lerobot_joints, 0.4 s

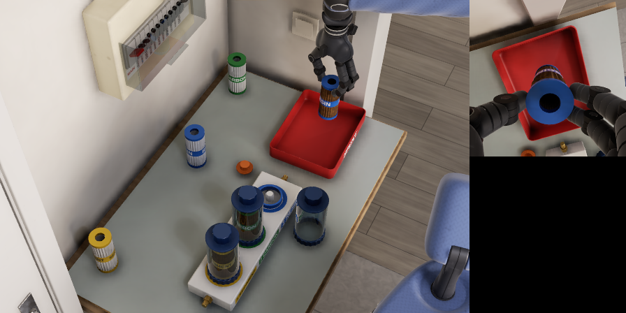R joints 135 39 -130 98 -78 32 -48, 771 -335 1057, -2 0 -100, -99 -14 2, 44, tips 0 -33 175, 15 35 178, -15 32 177. Torso joints 560. Camera -287 648 2472, 54 -34 -77, -55 -84 -1
{"j1.pos": 135.0, "j2.pos": 38.8, "j3.pos": -130.3, "j4.pos": 98.4, "j5.pos": -77.7, "j6.pos": 32.4, "j7.pos": -47.6, "grip.pos": 29, "thumb_x.pos": 0.0, "thumb_y.pos": -33.2, "thumb_z.pos": 175.5, "index_x.pos": 15.2, "index_y.pos": 35.0, "index_z.pos": 177.5, "middle_x.pos": -15.2, "middle_y.pos": 32.4, "middle_z.pos": 177.0, "t1.pos": 560.2}

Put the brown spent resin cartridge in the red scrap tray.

{"j1.pos": 134.7, "j2.pos": 39.2, "j3.pos": -130.1, "j4.pos": 99.0, "j5.pos": -77.3, "j6.pos": 31.1, "j7.pos": -45.7, "grip.pos": 20, "thumb_x.pos": 0.0, "thumb_y.pos": -3.5, "thumb_z.pos": 164.5, "index_x.pos": 15.2, "index_y.pos": 9.3, "index_z.pos": 169.6, "middle_x.pos": -15.2, "middle_y.pos": 9.8, "middle_z.pos": 170.1, "t1.pos": 560.4}
